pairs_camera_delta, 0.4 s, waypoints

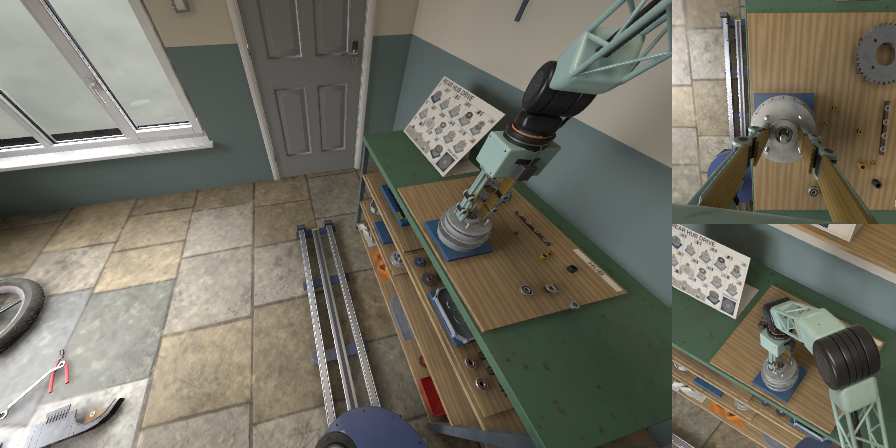R 419 -36 681, 0 64 77, 100 -6 5, 56. Camera 646, 0 -64 -77

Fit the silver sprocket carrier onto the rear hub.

position x=+0 y=+2 z=+3 rotation rx=+0.1 ry=+0.0 rz=+0.0 grip=-11
